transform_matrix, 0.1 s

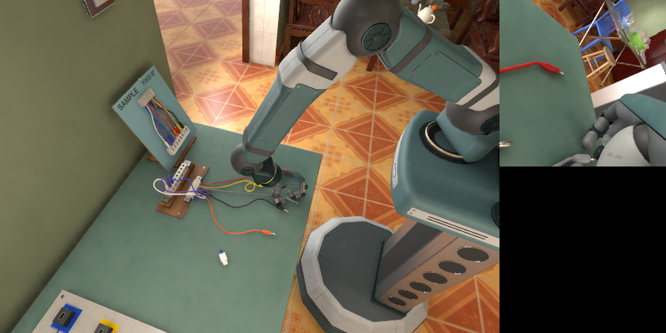R 363 170 -3, -23 16 -96, -66 -75 3, 11, tips 18 28 106, 17 66 107, 6 43 74. Base. Camera 291 617 704, 26 -57 -78, -91 -42 1
matrix: 0.715 -0.662 -0.226 0.363 -0.643 -0.749 0.159 0.170 -0.275 0.031 -0.961 -0.003; gripper: 0.011; thumb: 0.018 0.028 0.106; index: 0.017 0.066 0.107; middle: 0.006 0.043 0.074
base: 0.000 0.000 0.000

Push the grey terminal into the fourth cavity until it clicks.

matrix: 0.714 -0.661 -0.230 0.362 -0.643 -0.750 0.158 0.171 -0.276 0.035 -0.960 -0.004; gripper: 0.005; thumb: 0.018 0.033 0.107; index: 0.017 0.062 0.108; middle: 0.006 0.043 0.075
